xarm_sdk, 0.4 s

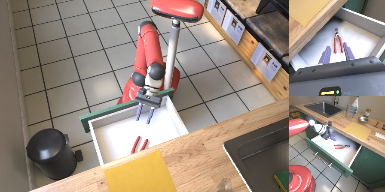R 491 207 907, 75 5 -66, 6 -100 0, 40. Camera 1000 428 1875, -53 -23 -82, -40 92 1
arm.set_servo_cartesian([491.0, 206.7, 906.6, 179.9, -49.1, 3.5])
arm.set_gripper_position(306)

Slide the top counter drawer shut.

arm.set_servo_cartesian([413.1, 166.1, 927.3, 180.5, -49.4, 12.3])
arm.set_gripper_position(49)
